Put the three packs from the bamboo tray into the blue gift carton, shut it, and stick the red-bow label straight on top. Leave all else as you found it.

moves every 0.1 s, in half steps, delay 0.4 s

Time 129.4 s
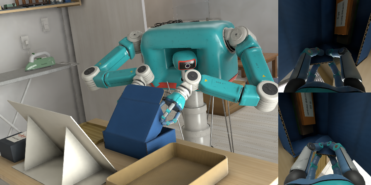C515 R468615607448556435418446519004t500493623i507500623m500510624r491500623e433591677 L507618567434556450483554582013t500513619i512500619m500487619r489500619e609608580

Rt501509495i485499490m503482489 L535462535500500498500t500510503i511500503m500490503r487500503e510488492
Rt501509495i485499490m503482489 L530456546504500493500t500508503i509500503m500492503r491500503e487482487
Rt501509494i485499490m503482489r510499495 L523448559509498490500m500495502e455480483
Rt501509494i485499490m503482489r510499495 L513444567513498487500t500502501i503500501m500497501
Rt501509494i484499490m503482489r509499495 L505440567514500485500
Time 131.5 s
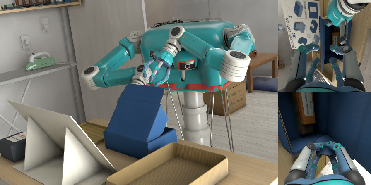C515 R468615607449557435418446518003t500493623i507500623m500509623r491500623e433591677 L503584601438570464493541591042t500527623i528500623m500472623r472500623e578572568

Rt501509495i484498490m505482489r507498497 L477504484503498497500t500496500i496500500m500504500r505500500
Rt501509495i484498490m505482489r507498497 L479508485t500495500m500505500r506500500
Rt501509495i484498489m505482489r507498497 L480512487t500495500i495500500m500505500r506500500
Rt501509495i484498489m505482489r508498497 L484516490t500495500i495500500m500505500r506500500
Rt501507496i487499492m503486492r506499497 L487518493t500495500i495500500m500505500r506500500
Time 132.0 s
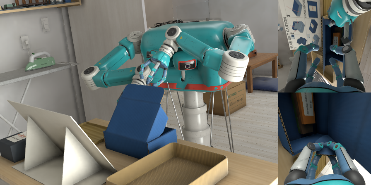C515 R468615607449557435418446518003t500493623i507500622m500509623r490500623e433591677 L499584599440571464493540591042t500527623i528500623m500472623r472500623e577572569

Rt500502499i496499498m501495498r502500499 L493512496t500495500i495500500m500505500r506500500
R502498500500498500500t500499500i501500500m500501500r499500500 L496506499t500495500i495500500m500506500r506500500
R504498501500496500500t500498500i502500500m500502500r498500500 Lt500495500i495500500m500506500r506500500
R505496505t500497500i503500500m500503500r497500500 L500498500t500495500i495500500m500506500r506500500
R513488515t500496500i504500500m500504500r495500500 Lt500495500i495500500m500506500r506500500
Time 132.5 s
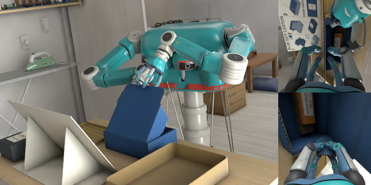C515 R468615607449557435418446518003t500493623i507500623m500509623r490500623e433591677 L494589595441572464493539592026t500519623i521500623m500480623r481500624e576575570

R519480525t500488500i512500500m500511499r488500500 Lt500495500i495500500m500506499r507500499
R523472534m500511499r488500499e502492492 Lt500495500i495500500m500501499r507500499
R517468539500500500500m500507499r493500499 Lt500495500i494500500r507500499
R497470536502496499500r498500500 Lt500495500i499500500r501500500
R472476532505490495500 Li497500499m500501500r503500499
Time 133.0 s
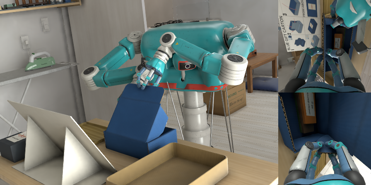C515 R470614609450557434417446516013t500488623i511500623m500514624r486500624e433591677 L493590595441572464493539592011t500512623i514500623m500487624r489500624e576575570

R445480534511482488500m500499500 Lt500495497i491500495m500507497r508500495
R430482535516476485500t500504500i496500500m500497500r504500500e421454615 Lt500492494i485500492m500513494r514500492
R435486522517474481500i495500500m500496500r505500500e437444610 Lt500490493i482500490m500516492r518500489
R447490500515476479500t500505500m500496500r505500500e459452587 Li484500491m500514493
R444494466514482475500t500505500i495500500m500496500r505500500e477464552 Lm500512493
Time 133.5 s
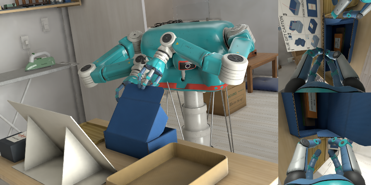C515 R468607618456560433415448509030t500478623i521500623m500522623r477500623e429588680 L494590595441572464493539592007t500507625i512500624m500487623r492500624e576575570

R441496437514486475500m500496500r505500500e490474514 Lt500494496i490500494m500507496r512500493
R446496423514490475500m500496500
R453498421514494477500t500503499i495500498m500496499r505500498 Lt500493496
R478502421511502478500t500501500i499500500m500498500r501500500 Lm500508496
R504508417511508478500
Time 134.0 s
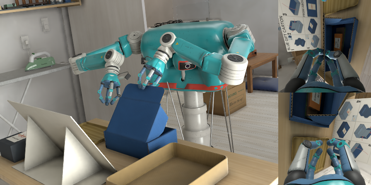C515 R452605617483576437407467485019t500485623i516500623m500518623r483500623e415576705 L494590595441572464493539592003t500507623i510500623m500490622r493500624e576575570

R528516410513514479500t500499501
R546524404513518480500
R555530406510516484500
R560532412509510488500e571502408
R563538416508504492500e577498418 Li489501495r513501493
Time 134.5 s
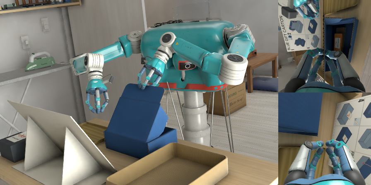C515 R445607594502585447402491482014t500487623i513500623m500514623r486500623e419575691 L493590595441572464493539592004t500507623i510500623m500490622r493500624e576575570

R564544423505502495500 Li489501495r513501493
R551544442503502497500 L501498502497500503500i489501495r513501493
R530538462 L503500503494500507500i489501494r513501492
R509534481500500500500 L505504505484500515500i489502494r513502492
R500528492 L508510508473500526500i489502494r513502492
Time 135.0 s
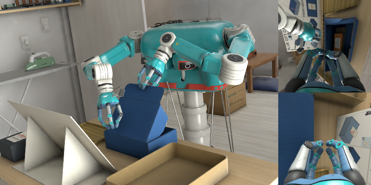C515 R461617568509589456401506492014t500486624i513500623m500514623r486500623e437576664 L493590595441572464493539592004t500507623i510500623m500490622r493500624e576575570

R499518498 L510514511467500535500i488502494m499509495r514502492e522530501
R500508500 L510516511462500538500t500492495i486502492m499511494r515502490e522534503
L510516511463500536500t500491494i485502491m499512493r517502489e519538507
R500498502 L508518508465500535500i484502491m499514493r518502489e519540509
L506520508467502533500t500491495i483502490r518502489e518540510
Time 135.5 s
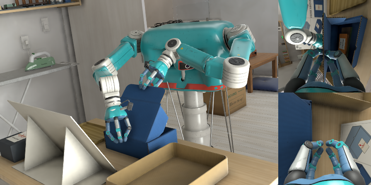C515 R466627560510590457401507492014t500486624i513500623m500514623r486500623e451579655 L494591596431556454486551585004t500507623i510500624m500490623r493500623e578579570

L504522507468502531500i483502490m499514492r518502489e518540510
L503524505471500528500i483502490r518502489e514536512
L501526502471500526500i483502490r518502489e511532513
L498528500474502525500i483502490r518502489e509528513
L497530497476500521500i483502490r518502489e505526514
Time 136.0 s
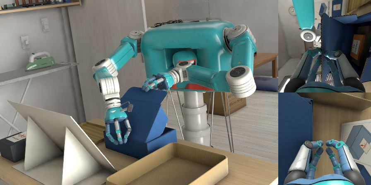C515 R466628560510590457401507492014t500486624i513500623m500514623r486500623e451580655 L496596598419514443466568565003t500505622i512500624m500488624r492500623e583588571

L493530496479500518500i483502490r518502489e501522513
L489526493484500515500i484502490r518502489
Rr498500500 L488520489489500510500i484502491r516500490
L489516487492500506500i485502492
Rr497500501 L488512489493500504500i485502492
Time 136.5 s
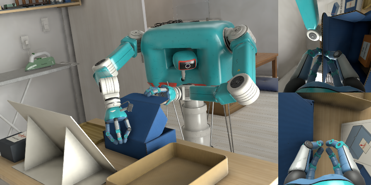C515 R466627560510590457401507492014t500486624i513500623m500514623r487500623e451579655 L497602598420482443449571548003t500505622i511500624m500489623r493500623e586597575

Rr496500501 L490512489t500493496i489502494m500509495r512500493
L491510494500500500500t500498499i496501499m500503499r504500498
Rr496500501 L492508498t500501500i501500500m500499500r499500500
L491506502503500497500t500502500i502500500m500498500r498500500
Rr496500501 L491504504t500503499i503500499m500497499r497500499
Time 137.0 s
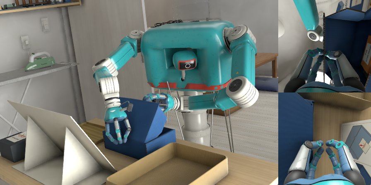C515 R466627560510590457401507492014t500486624i513500623m500514623r488500622e451579655 L495606596422470445443571542003t500506622i510500623m500490622r493500623e586600577

L493504504505500495500t500504499i505500499m500497499r496500499
Rr496500501 L495506503505500495500t500513500i513500500m500488500r487500500
L498508501506500493500t500518501i521500500m500480500r482500501
L498510500509500490500i521500499m500479499r484500500e499496498
L499510498511498488500t500509500i517500498m500483499r490500500e499494496
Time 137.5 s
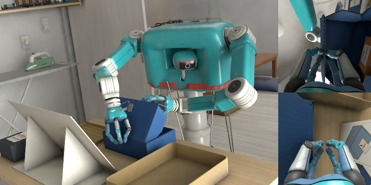C515 R466627560510590457401507492014t500486624i513500623m500514623r487500623e451579655 L493608596422471445444571542010t500509622i513500623m500486622r490500623e585601578

Rr496500502 L500508498513498487500i510500499m500489499
L500508500516500485500m500495500
L502508500518500484500i499500501m500500501
L504510499524500477500i494500501m500504501e504488491
L506510501529500472500i490500501m500507501e503484488
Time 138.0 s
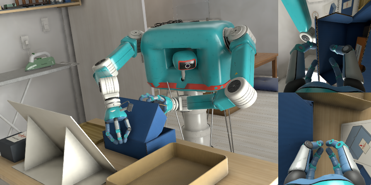C515 R466627560510590457401507492014t500486624i513500623m500514623r486500623e451579655 L493611597420482443450572548053t500528623i537500622m500462622r473500623e585601578

L505508503527500474500m500510501e500486492
L505506503522500478500m500511500e499490494
Rr497500500 Lm500513500
L500500500505500495500m500514499
Lm500514499
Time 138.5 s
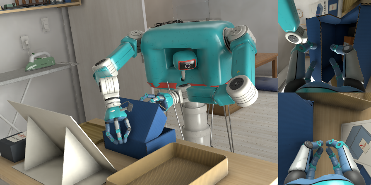C515 R466627560510590457401507492014t500486624i513500623m500514623r486500624e451579655 L493614598419510442464569563058t500529623i533500623m500457623r471500623e586599576

Lm500514498
Lm500512498
Lm500510498
hold
R503496503 L498500500502500499500
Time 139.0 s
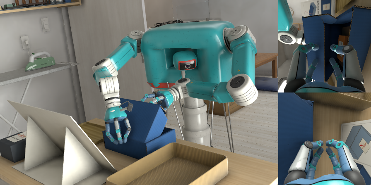C515 R466627560510590457401507492014t500486624i513500623m500514623r487500623e451579655 L494615598420520443469567568050t500529623i529500623m500466624r471500623e585598575

R509484513 L498498500511502490500m500504499
R519466523r496500502 L498494500519502480500
R529450534500504500500 L498490500527502472500m500502500e491466486
R534444539 L500490500533502467500m500501501r501500500e490458483
R531456534 L500492500529502472500t500497499i495500499m500504500r506500498e491466487
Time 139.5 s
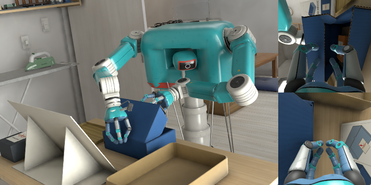C515 R466626560510590457401507492014t500486624i513500623m500514623r486500623e451579655 L494615598421523444470566569043t500529623i529500623m500473622r471500623e585598575

R526472527r497500501 L501498502522502478500t500493498i489500497m500508498r512500496
R523484524 L501506502516500483500t500490497i485500495m500512496r515500495
R520490521 L501510502513500487500t500491497i487500495m500511496r512500495
R518494519 L501514502511500490500t500504502i506500503m500491504r492500503
R518494519 L501518502508500492500t500506503i508500504m500490505r491500504
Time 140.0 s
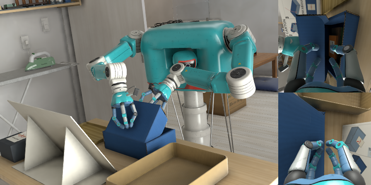C515 R474615569509590456400507493014t500486624i513500623m500514623r486500623e444577659 L495615598429554455486552584038t500527622i527500622m500476622r474500622e583590572

R520496519 L501518502506500493500t500505503i509500504m500486506r490500504
R519500517 L502516500505500495500i505500502m500486506r496500502
R519502517 L502514500505500495500i504500502m500485505
R519502517r494500502e495500505 L502514499i502500501m500485505
R518506519 L502514499500498498500m500485504
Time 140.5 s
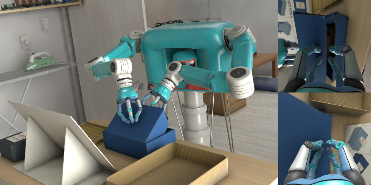C515 R479613574509590457400507493014t500486624i513500623m500514623r487500623e442577661 L495619599436566461492544589028t500525623i522500622m500483620r478500622e583589572

R519508517r493500502 L502514500i499500500m500485504e502502500
R519512517r492500502 L502512500500500500500
R519514517r491500503 L504508501m500486503
R515514514 L504508501
R515514514r489500504 L503506503
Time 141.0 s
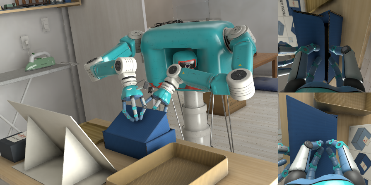C515 R483613578509590456400507493014t500486624i513500623m500514623r489500622e441578662 L497624600438570463493541591034t500525623i526500624m500478623r475500623e584591573

R515516514r489500504 L505500503
R515516514r488500504 L511492507500500500500
R515518514r487500504 L522480509502500499500
R515518514r488500504 L531472509504502499500m500493501
R515516514498500500500r491500503 L532470504505502497500m500503499
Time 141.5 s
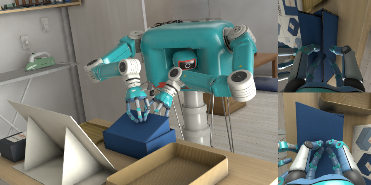C515 R486616581509590457400507494014t500486624i513500623m500514623r490500622e440580663 L498627601439570464493541591037t500525623i525500624m500474624r475500623e585593573

R513518513 L532466493507502496500m500509498
R513518513r494500502 L538464472507502496500m500509498e545462476
R512518511r495500502 L545464451508502494500m500507499e567452471
R507516506r496500502 L553464434510502494500m500504499e588448476
R500514500r497500501 L557464425510502494500e601442483
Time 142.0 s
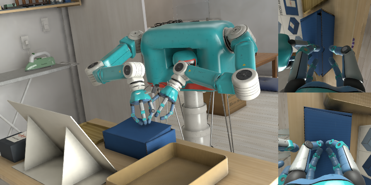C515 R491621585509589456400507493014t500486624i513500623m500514623r483500624e441583664 L505622603440573467495538592045t500525623i525500624m500467625r475500623e588591572

R493512494r497500502 L553468424510500494500
R488514489 L542476426510500492500
R487512487r495500503 L522484427508502492500
R486506488 L502488424508502492500
R487488495501502502500 L481492415508500492500
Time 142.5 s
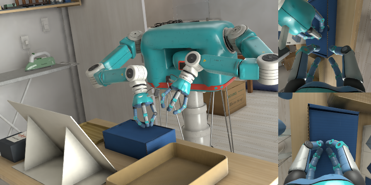C515 R492625587510589456401508493014t500486624i513500623m500514623r485500623e441586665 L519612587443578475499530595036t500525623i525500624m500475623r475500623e608578565

R485470503501502506500r491500505 L463494413508498492500t500504500i504500500m500496500r496500500
R486454509498502508500r493500503 L455496432506498491500
R484446515498502508500t500495499i505500500m500505500r497500499e483466502 L450496453506500491500
R476458523500502508500t500494499i506500500m500506500r499500497e475470510 L439498471507500489500
R463472532500502508500t500495500e468482523 L430500485505498489500
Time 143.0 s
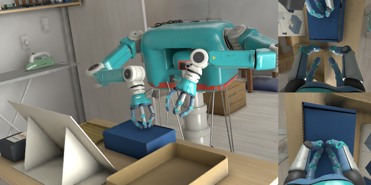C515 R490624585509590457400507494014t500486624i513500623m500514623r486500623e441585665 L521609568448584482501522597036t500525623i525500624m500475623r475500623e619569565

R448478545498502508500e458488539 L425502494505498489500
R435478556498502510500 L430500500504498491500
R424482566498502510500i501500500 L443500505502498492500
R414482574498502510500 L460500505501498494500
R404482582500502510500e439476601 L481498504500500498500
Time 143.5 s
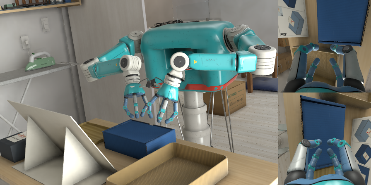C515 R483614590501590456400499496024t500481623i518500623m500518623r480500623e435579667 L505610555457589488502515599044t500529623i528500624m500472623r471500623e600568563

R399484585500502510500 L495496503
R398486584497502512500
R393488585497502512500
R394488584497504512500
R397488578497504512500e489454623
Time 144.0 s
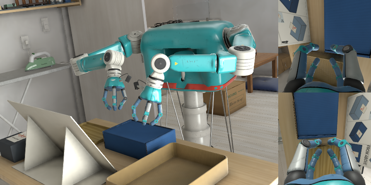C515 R458609611491588454401489498026t500480623i520500623m500520623r480500623e420574689 L492611556463592490502511599044t500529623i529500624m500471623r471500623e583567566

R403490569495502513500e500448613
R411492561495504513500 Le504492499
R422494549497504514500
R432494535497504514500
R444498519495504511500
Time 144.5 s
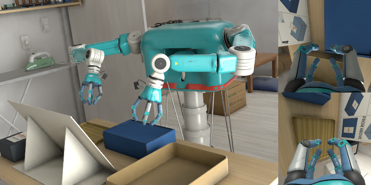C515 R429606634480585451402478501026t500480623i520500623m500520623r480500623e412565723 L492611556463592490502512599044t500529623i529500624m500471623r471500623e583567566

R450500502495504513500
R449510482494504517500
R439518465493506519500
R429524452491506519500
R425528445489506520500
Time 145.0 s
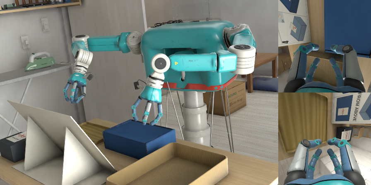C515 R409606643469580449406467506026t500480623i520500623m500520623r480500623e414556742 L492611556463592490502512599044t500529623i529500624m500471623r471500623e583566566

R427530443489506520500
R434530447491506519500
R448524459495504513500
R466514471496502509500
R483504486497502505500
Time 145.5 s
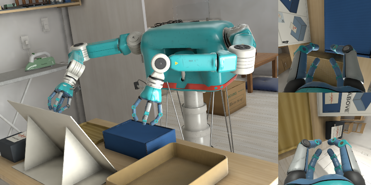C515 R390612631453569445414451514026t500480623i520500623m500520623r480500623e413566734 L492611556463592490502512599044t500529623i529500624m500471623r471500623e583566566

hold
R500496500
hold
hold
R501498502498500501500
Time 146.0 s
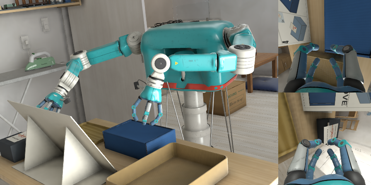C515 R379617623445562444419444518026t500480623i520500623m500520623r480500623e413575724 L492611556463592490502512599044t500529623i529500624m500471623r471500623e583566566

R500506500492500506500
R495516497487500511500
R490528491481500518500e512544503
R488534489476500523500e518560502
R487530487476500523500e521564499
R485524484481500520500
R484516482487500513500
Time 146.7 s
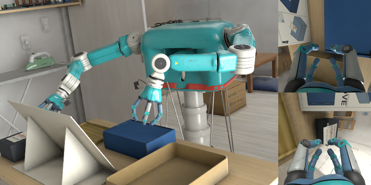C515 R378618622442556441422442521026t500480623i520500623m500520623r480500623e414578725 L492611556463592490502512599044t500529623i529500624m500471623r471500623e583566566

R483508484492500508500t500505500i496500500m500497500r504500500
R485504486i495500500m500496500r505500500
R487498487t500506500i495500500m500496500
R490496489t500506500i495500500m500496500r505500500
R493496494t500505500i495500500m500496500r505500500
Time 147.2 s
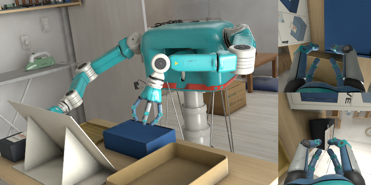C515 R374626618434534433432434532026t500480623i520500623m500520623r480500623e419593723 L492611556463592490502512599044t500529623i529500624m500471623r471500623e583566566

R497496497t500506500i495500500m500495500r505500500
Rt500506500i494500500m500495500r505500500
Rt500506500i494500500m500495500r505500500
Rt500505500i496500500m500495500r506500500
Rt500501499i500500499m500495500r506500500
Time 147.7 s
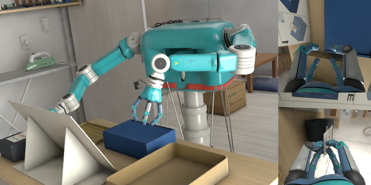C515 R370627614434531432434433534012t500489623i513500623m500515623r486500623e420595720 L492611556463592490502512599044t500529623i529500624m500471623r471500623e583566566

R500496502t500504498i496500498m500498499r504500499
R501484502t500509495i488500494m500492495r510500494
R505472505503500497500t500515492i481500490m500485491r516500489
R510464511505500495500t500517489i478500486m500481487r520500485
R513458513506500493500t500512493i485500491m500487492r514500491e483458512
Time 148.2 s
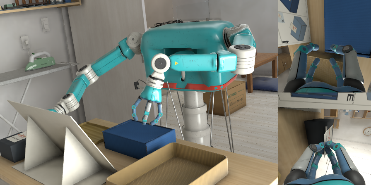C515 R370626613434531432434433534003t500493625i509500625m500509624r491500624e420595719 L492611556463592490502512599044t500529623i529500624m500471623r471500623e583566566

R517452516508500492500t500512493m500488493e480448514
R520446521511500490500
R525440526513500487500i485500491
R531434532516500485500t500513492r514500491
R549438543518500484500i483500490m500487492r515500490
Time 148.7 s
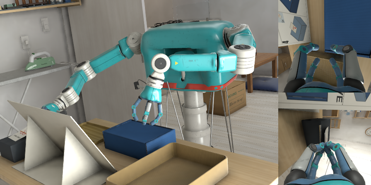C515 R372620615435536433432434532000t500494624i507500623m500507622r494500623e417588722 L492611556463592490502512599044t500529623i529500624m500471623r471500623e583566566

R564448552516500483500t500515491i482500488m500485490r517500489e494432534
R575464557514500485500t500516490i480500487m500483489r519500487e499446539
R585476557511502488500e502464533
R589486550508502492500
R594490537506502493500
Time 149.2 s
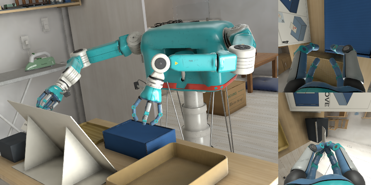C515 R379606622439550438425439524000t500494624i507500623m500507622r493500623e413571728 L492611556463592490502512599044t500529623i529500624m500471623r471500623e583566566

R600492514503502495500
R602494487
R597496464500500500500
R591500448500500502500e504548390
R586500440497500503500e514540382
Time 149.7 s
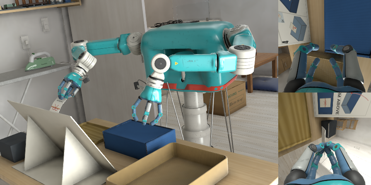C515 R404600637445564446418446518000t500495624i507500623m500507622r493500623e413562736 L492611556463592490502512599044t500529623i529500624m500471623r471500623e583567566

R585500438495500505500e524538382
R585502438e534536385
R583500436497500503500e541528389
R583500436495500505500e550522393
R583502438495500505500e556518402
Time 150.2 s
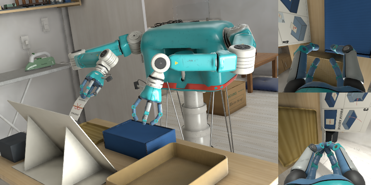C515 R430600627445563445418445519000t500495624i507500623m500507622r493500623e413573711 L492610556463592490502512599044t500529623i529500624m500471623r471500623e583566566

R585500438t500517489m501484490e564512406
R583500438497498503500e566508415
R583502438495498505500e570506422
R583500438495500505500e577502428
R582500440495500503500e579498435
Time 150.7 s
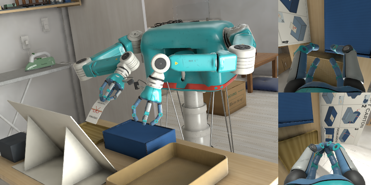C515 R453601609442559443421443521000t500495624i507500623m500507622r493500623e426580681 L492611556463592490502512599044t500529623i529500624m500471623r471500623e583566566

R578500442495500503500e575498446
R558500456e561494459
R538498472498498501500e539496476
R519498488
Ri481499488m501485490
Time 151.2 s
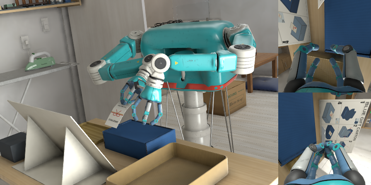C515 R475602591440555441423441523000t500495624i507500623m500507622r493500623e446581659 L492611556463592490502512599044t500529623i529500624m500471623r471500623e583566566

hold
hold
R505506505500500502500 L502498500
R508514508
R513524513497500503500 L504500501
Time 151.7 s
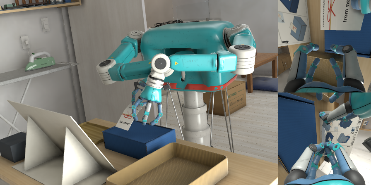C515 R484602583440553440423440524000t500495624i507500623m500507622r493500623e455581653 L492611556463592490502512599044t500529623i529500624m500471623r471500623e583566566

R516532518495500503500
R518536519495500503500 L499500504
R516534518497500505500 L494502507
R515530516497500505500t500518488i481499488m501485491 L481508518
R515528514495500503500e510514502 L468514529
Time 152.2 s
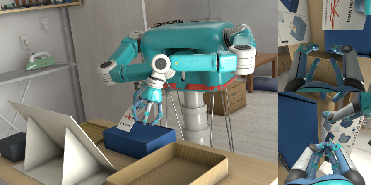C515 R486606585439551439424439525000t500495624i507500623m500507622r493500623e456583653 L492611555463592490502512599044t500529623i529500624m500471623r471500623e584567566

R513528513495500503500e510512502 L460516538498498500500
R511524513497500503500 L460514538
R510518511497500503500 L466512531
R506510508 L476506521
R505504505i481499488m501485491 L489502512
